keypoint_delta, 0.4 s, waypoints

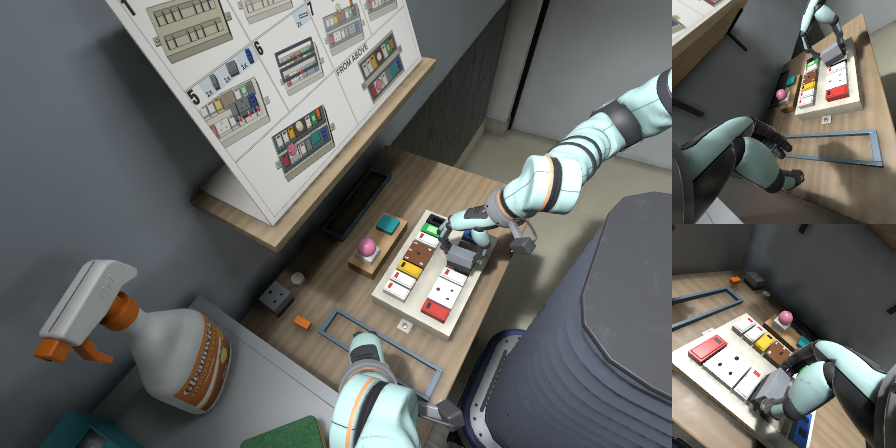R 150 582 358, 0 98 -17, -83 9 55, 40, tips 13 13 104, 17 65 105, 4 66 105. L -21 549 151, 0 100 0, 19 0 -98, 27, tips 13 -20 104, 18 -59 106, 3 -60 106. Base. Camera 671, -11 79 61, 99 14 0

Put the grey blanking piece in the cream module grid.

R501510500486502508511499491t501521496i500486498m500492499 L500500500t500500500i499499500m500500500
